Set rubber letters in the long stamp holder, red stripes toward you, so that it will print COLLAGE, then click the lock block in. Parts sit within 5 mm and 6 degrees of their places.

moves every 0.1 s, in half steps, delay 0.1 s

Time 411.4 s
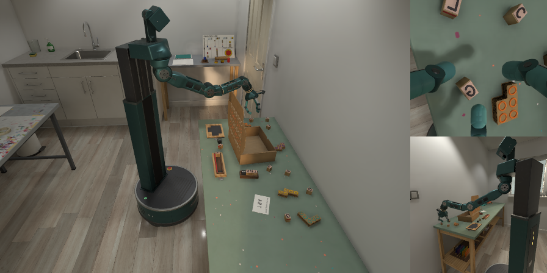C534 R592711650525586456441478423056t500464652i531518652m469518652e505663640

hold
R489508491500502500500
R478520482
R476536478500504500500
R480546484500504498500
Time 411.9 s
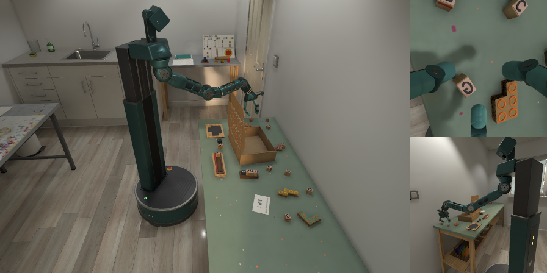C534 R589713648525587456441478423056t500464652i531518652m469518652e503667639

R489544491500504500500
R494538497500502500500
R500524498
R498518498
hold
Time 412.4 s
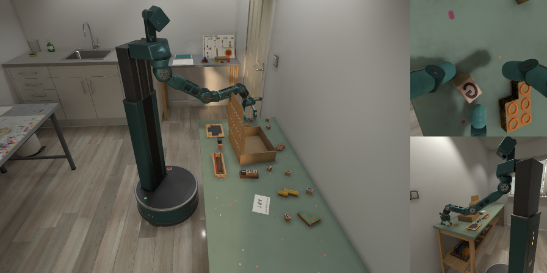C534 R587723646524586456439478424056t500464652i531518652m469518652e500672637

R500502500
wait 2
Rt500502500i498499500m502499500
Rt500508500i493496500m507496500
Rt500512500i490494500m510494500
Rt500512500i490494500m510494500
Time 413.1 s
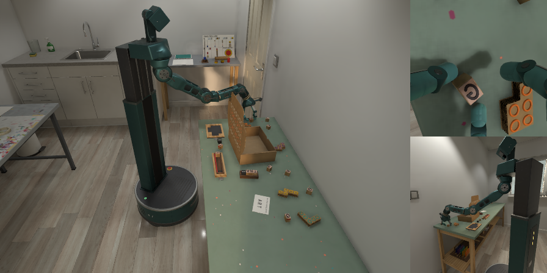C534 R587723646524586456439478424047t500469652i528516652m472516652e500672637

Rt500512500i490494500m510494500
Rt500502499i497498499m503498499
Rt500504498i494497497m506496497
Rt500507496i492496495m510494494
Ri492495496m510494495
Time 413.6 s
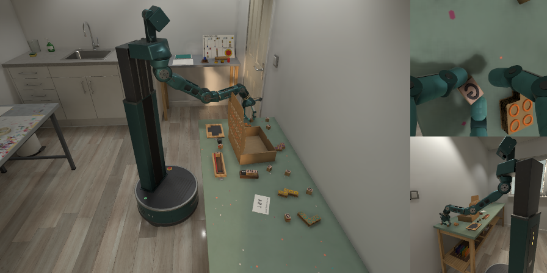C534 R587723646524586456439478424027t500478652i517510651m480511652e500672637

R500494500t500508497m510494496
R500488500
R498474498500502498500
R494460497498506496500
R483442492495514492500
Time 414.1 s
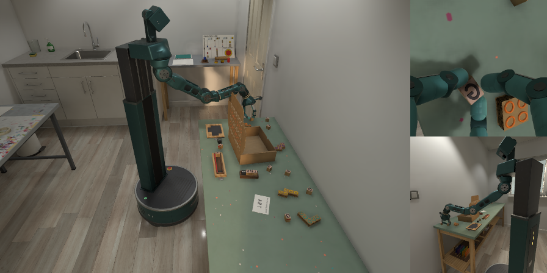C534 R587720646524586455438479425020t500479652i510506648m481511652e499673637

R470426485493522491500
R451420475495526486500
R434424469498528482500
R416440465506524481500
R404460464510520483500
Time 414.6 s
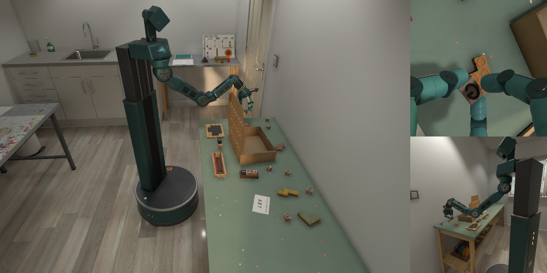C534 R575701641525582449422486439020t500479652i510506648m481511652e493679638

R394482465515516486500
R390500469515512488500
R391516473513508491500
R391524473509508491500
R390528471503510492500
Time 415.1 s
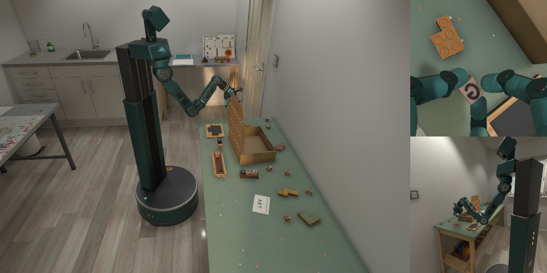C534 R548699633531585456415503447020t500479652i510506648m481511652e475696632

R394528467493512491500
R401524456483516492500
R412516445475518491500
R428508431469520491500
R443502419467520493500
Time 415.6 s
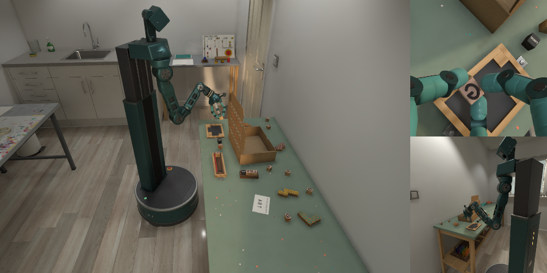C534 R523704622532576443410506457020t500479652i510506648m481511652e449706624

R458496408469516495500
R469494397472514497500
R479496392478510500500
R486496389486508501500
R492498388494504503500
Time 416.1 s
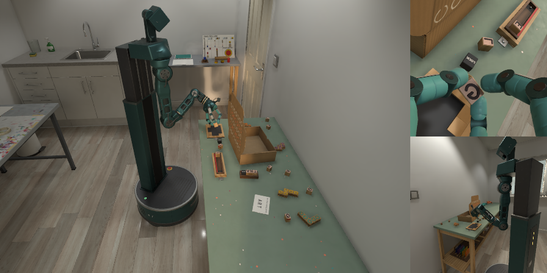C534 R514703596526560424405499468020t500479652i510506648m481511652e434708615

R496500388499500506500
R500504387505496508500
R504508387511494509500
R506510385515494510500
R506514385519492512500m509493496
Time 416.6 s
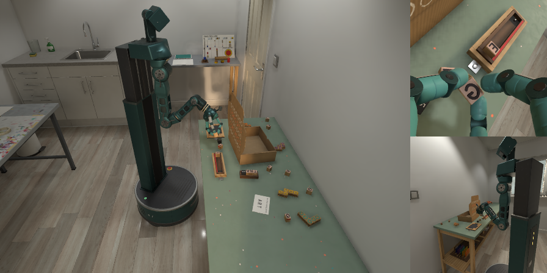C534 R513704567523564427406495466020t500479652i510506648m481511652e432708615

R508516387523488512500m509493496
R508518389525486511500m509493496
R506516399525488509500m509493495
R503516417523490508500m509493495
R502514439519492506500m509493495
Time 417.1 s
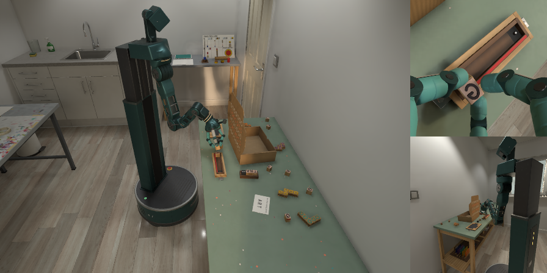C534 R515709540522580444410494456020t500479652i510506648m481511652e449705601

R502510460511494505500m509493496
R500504482504496502500m508493496
R500502496m508493496
Rm509493496
R500500500m509493496
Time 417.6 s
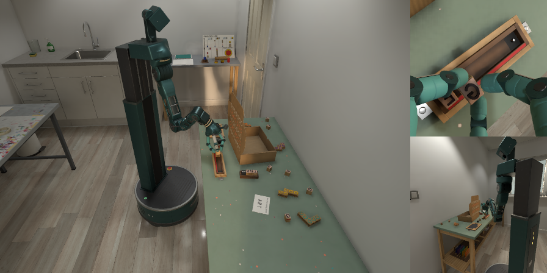C534 R515711533523584451413495452020t500479652i510506648m481511652e453702592

R500502500m508493496
R502510500504502502500m509493496
R502522500506500501500m509493496
R502526500m509493496
R500526500502500500500m509493496
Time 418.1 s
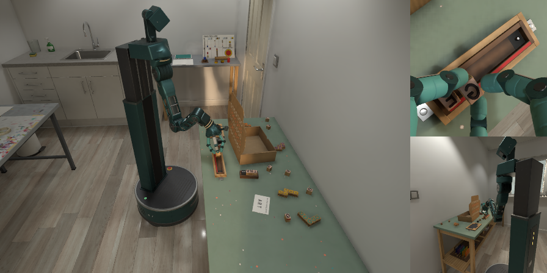C534 R515714533522585453413496452020t500479652i510506648m481511652e453702592

R500520500m509493495
R500516500m508493495
R500510500m508493495
R498506500m508493496
R498502500500500504500m508493496
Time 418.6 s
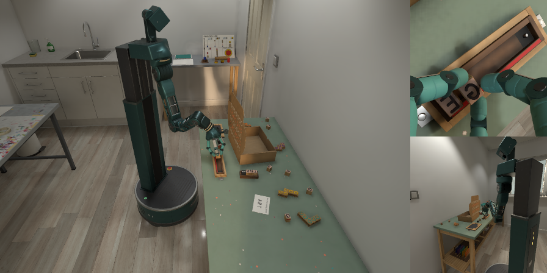C534 R515718533522586453412496452020t500479652i510506648m481511651e451703594

R498500500501500508500m508493496
R502500500501500514500m508493496
R506502497504500520500m508493496
R508504499506500523500m508493496
R508506501506500521500m508493496
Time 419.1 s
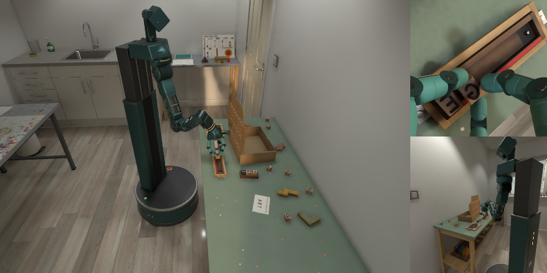C534 R515719533512588455413487452020t500479652i510506648m481511652e455702592

R507506505505500514500m508492496
R503506506m508492496
R501504506498498500500m508492496
R501504506494498499500m508492496
R500500504494500499500m508492496
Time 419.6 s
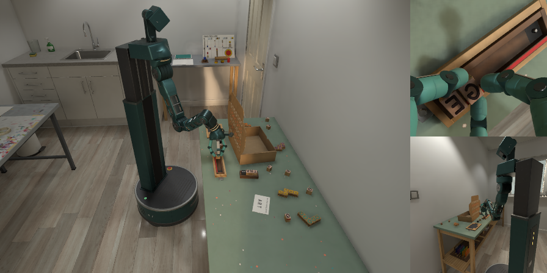C534 R516720534505590457415481451020t500479652i510506648m481511652e459700590

R500500502m508492496
Rm508492496
Rm508492496
Rt500506498m506494497
Rt500502499m502498499
Rt500499500m499500500
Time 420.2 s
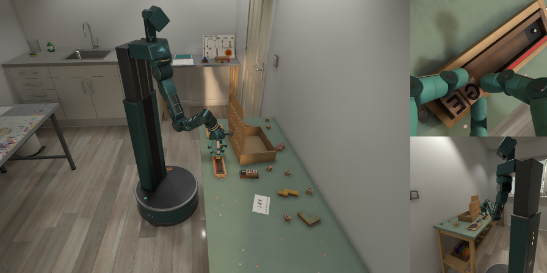C534 R516720534505589455415481452020t500479652i510506648m481511652e458700591

Rt500499500i501501500m499501500
Rt500498500i502501500m499501500
Rt500498500i503502501m498501500
Rt500497500i504502501m497501500
hold
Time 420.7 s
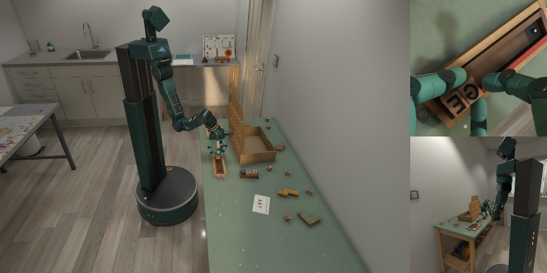C534 R516720534505589455415481452025t500476652i512507648m478512652e458701591

Rt500498500i507504502m499501500
Ri508505503
Rt500499500i508505503
hold
Rt500499500
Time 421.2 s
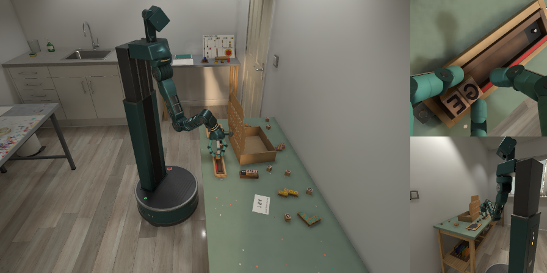C534 R516720534505589455415481452035t500473652i520512651m476514652e458700591

Ri502501501
hold
R500498500t500497500i504502500m497502500
R500492500t500491500i508505500m492505500
R500484500
R500472502
R497464506
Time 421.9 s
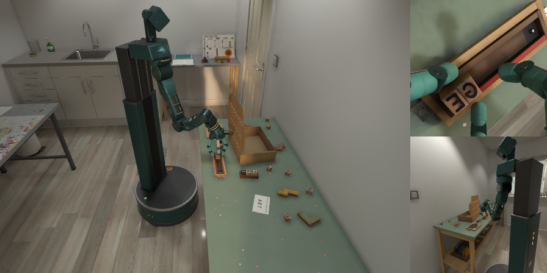C534 R516719534505589455415481451052t500465652i529517652m471517652e459700590

R486464524498500498500
R474470543496500498500
R467484552496500496500
R469498547
R478504537
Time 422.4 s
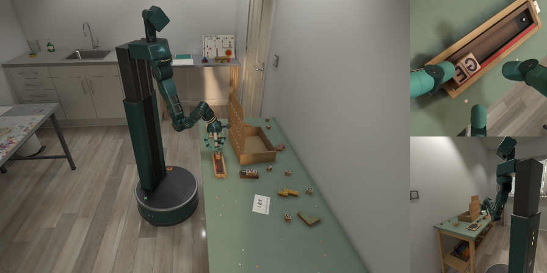C534 R512711541507588453414481452056t500463652i531518652m468518652e457702593

R486502524500502500500
R493500511
hold
hold
R500500500
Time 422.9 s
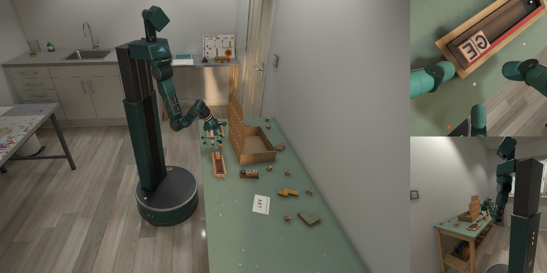C534 R508712547507588452414481453056t500463652i531518652m468518652e453704598

hold
B499500494
B498500484
B497500471
B496500460
R498500498 B494500449
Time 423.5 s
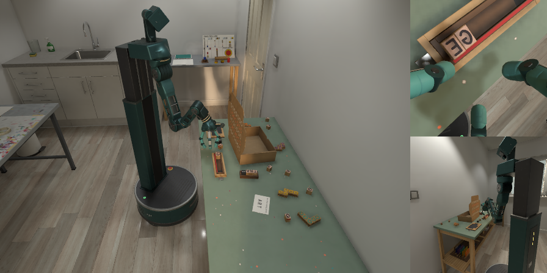C534 R503712542505588452412481457056t500463652i531518652m468518652e452704596

B493500440
B492500432
B492501426
R500500498 B491501421
B491501418
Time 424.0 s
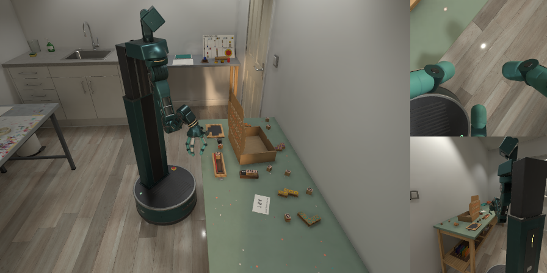C534 R479712526494588452404481479056t500463652i531518652m468518652e442704591

B491501417
B491501418
B491501419
B491501423
B492501429
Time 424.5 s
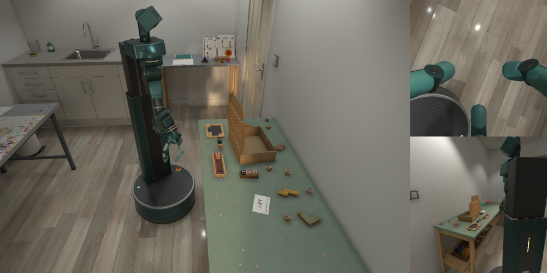C534 R444712514480588456402481507056t500463652i531518652m468518652e428704587

B493501438
B494500447
R502500502 B495500456
B496500466
B497500478
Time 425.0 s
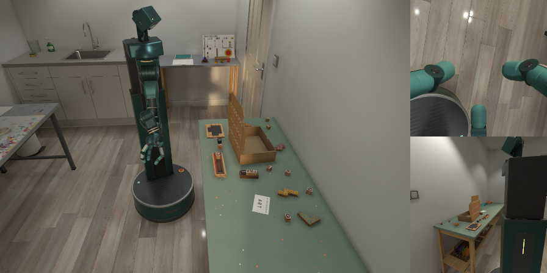C534 R419712512472588461405482527056t500463652i531518652m468518652e416704587

R502500500 B499500491
B503500498
B510500500
B519500499
R502502496 B527500499
